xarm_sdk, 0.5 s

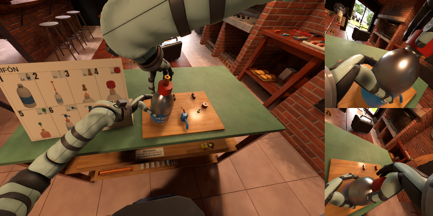R 500 -53 234, 0 -1 -100, 67 -75 0, 56, tips 13 5 104, 20 73 106, 5 74 105. L 507 -46 123, -21 -93 -30, -98 21 5, 80, tips 7 10 102, 18 -81 106, 4 -84 106. Base. Camera 205 -11 465, 64 -12 -76, -14 -99 4
right.set_servo_cartesian([499.6, -53.4, 233.9, 179.8, 0.3, 41.7])
right.set_gripper_position(586)
right.move_thumb(12.5, 5.4, 104.3)
right.move_index(19.9, 73.1, 105.6)
right.move_middle(5.1, 73.9, 105.2)
left.set_servo_cartesian([507.1, -46.2, 122.9, 170.1, -72.2, -92.5])
left.set_gripper_position(846)
left.move_thumb(6.7, 10.3, 102.4)
left.move_index(18.2, -81.4, 105.6)
left.move_middle(4.5, -83.6, 105.9)
base.move(0.0, 0.0, 0.0)

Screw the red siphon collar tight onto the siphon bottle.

right.set_servo_cartesian([498.2, -53.5, 235.3, 180.3, 0.0, 87.5])
right.set_gripper_position(590)
right.move_thumb(12.2, 5.0, 104.7)
right.move_index(19.9, 73.3, 105.6)
right.move_middle(5.1, 74.1, 105.2)
left.set_servo_cartesian([507.2, -47.6, 122.6, 170.8, -72.2, -93.0])
left.set_gripper_position(691)
left.move_thumb(5.7, -22.7, 103.4)
left.move_index(17.5, -52.4, 104.5)
left.move_middle(3.0, -67.9, 105.1)
